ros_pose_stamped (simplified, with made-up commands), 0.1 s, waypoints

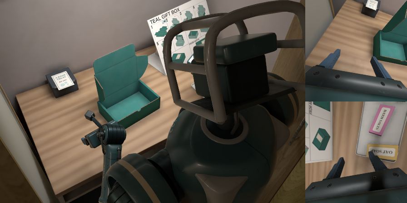R 487 -456 108, 32 -34 -89, -94 -26 -24, 72. L 459 118 151, 71 -1 -71, -1 -100 1, 90. Base. Camera -168 362 1000, 53 -44 -73, -63 -77 0
right_pose: {position: {x: 0.4875, y: -0.4559, z: 0.1076}, orientation: {x: 0.758, y: -0.606, z: 0.237, w: 0.033}}
right_gripper: {position: 0.0715}
left_pose: {position: {x: 0.4589, y: 0.1175, z: 0.1506}, orientation: {x: 0.924, y: -0.005, z: 0.383, w: 0.005}}
left_gripper: {position: 0.0899}
base: {forward: 0.0000, left: 0.0000, turn_left: 0.000}

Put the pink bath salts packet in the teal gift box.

right_pose: {position: {x: 0.4652, y: -0.5069, z: 0.0990}, orientation: {x: 0.686, y: -0.694, z: 0.216, w: 0.042}}
left_pose: {position: {x: 0.4598, y: 0.1176, z: 0.1501}, orientation: {x: 0.924, y: -0.002, z: 0.383, w: 0.004}}
base: {forward: 0.0004, left: 0.0003, turn_left: 0.001}
